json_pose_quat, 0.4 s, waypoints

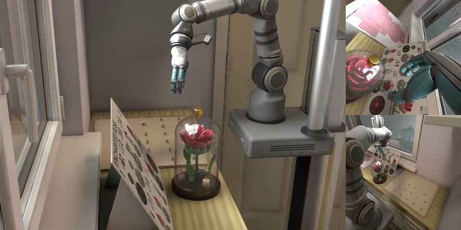R 426 260 312, 1 2 -100, 34 94 2, 45, tips 13 10 104, 18 68 105, 3 68 105. Base. Camera 612 1474 711, -13 -92 -37, -99 13 1
{"arm": {"position": [0.426, 0.260, 0.312], "rotation": [0.002, 0.173, 0.985, 0.009], "gripper": 0.045, "thumb": [0.013, 0.010, 0.104], "index": [0.018, 0.068, 0.105], "middle": [0.003, 0.068, 0.105]}, "base": [0.000, 0.000, 0.000]}

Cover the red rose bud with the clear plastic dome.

{"arm": {"position": [0.433, 0.252, 0.313], "index": [0.017, 0.069, 0.105]}}
